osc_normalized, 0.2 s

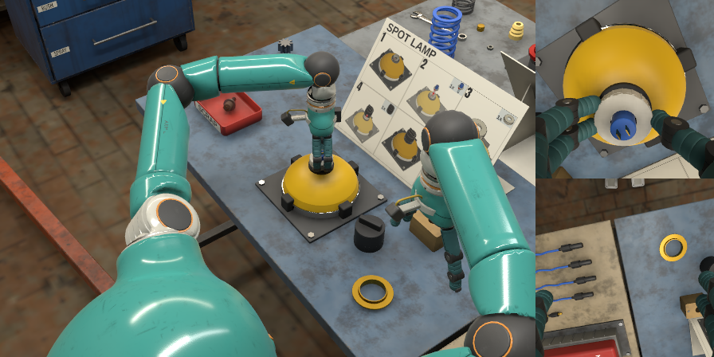R 439 -21 320, 0 0 -100, 0 100 0, 126, tips 0 -75 146, 12 74 147, -12 74 147. L 495 426 117, 1 -1 -100, 40 92 -1, 43, tips 0 30 145, 12 -29 146, -12 -30 146. Base. Camera -66 -562 1193, 28 65 -71, 90 -43 -3

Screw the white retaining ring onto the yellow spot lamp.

[0.000, 0.000, 0.000, 0.000, 0.000, 0.000, -1.00, 0.000, 0.000, 0.000, 0.000, 0.000, 0.000, 0.000, 0.000, 0.000, 0.000, 0.000, 0.000, 0.008, -0.011, -0.651, 0.56, 0.000, 0.000, 0.000, 0.000, 0.000, 0.000, 0.000, 0.000, 0.000, 0.000, 0.000, 0.000]
